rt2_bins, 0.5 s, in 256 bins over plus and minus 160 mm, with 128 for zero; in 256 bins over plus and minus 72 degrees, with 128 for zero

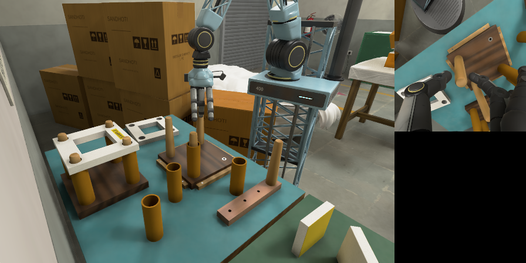R 458 -191 1076, 4 4 -100, 76 65 6, 38, tips 0 -32 176, 30 124 158, 0 30 178, -30 123 159. Base. Camera 1185 343 1453, -70 -53 -47, -60 80 0

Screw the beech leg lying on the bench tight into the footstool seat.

0 128 128 128 129 127 217 192 128 128 128 128 129 127 128 128 128 128 129 127 128 128 128
